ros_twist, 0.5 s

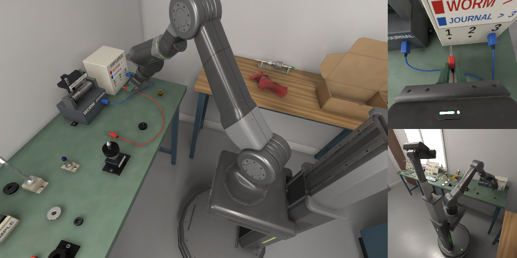R 687 -314 54, 60 2 -80, 3 -100 0, 15. Base. Camera 228 347 662, 10 -64 -76, -96 -27 10

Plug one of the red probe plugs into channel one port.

twist: {linear: {x: 0.001, y: 0.003, z: -0.001}, angular: {x: 0.00, y: 0.00, z: 0.00}}
gripper: {position: 0.000}
cmd_vel: {linear: {x: 0.000, y: 0.000}, angular: {z: 0.000}}
